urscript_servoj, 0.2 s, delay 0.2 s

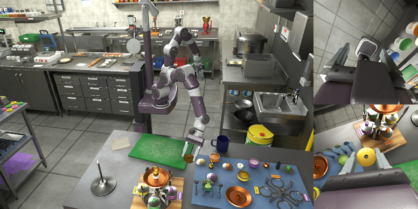R joints 43 36 18 100 -80 41 -49, 287 -598 180, -28 -63 -73, -95 28 12, 53. L joints 46 8 21 117 22 33 -45, 318 387 234, 18 -11 -98, 32 -93 16, 94. Torso joints 824. Base. Camera 334 -1521 1041, -19 85 -50, 98 20 -5
servoj([0.7515, 0.6259, 0.3180, 1.7398, -1.3973, 0.7189, -0.8580]) # right
rq_move(111) # right
servoj([0.8019, 0.1391, 0.3643, 2.0415, 0.3885, 0.5777, -0.7807]) # left
rq_move(0) # left
set_torso([0.824])
set_base([0.000, 0.000, 0.0000])

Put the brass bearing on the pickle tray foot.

servoj([0.9443, 0.5252, 0.3250, 1.8225, -1.3589, 0.7471, -0.8640]) # right
rq_move(138) # right
servoj([0.8010, 0.1390, 0.3646, 2.0417, 0.3889, 0.5759, -0.7805]) # left
set_base([0.000, 0.000, 0.0001])
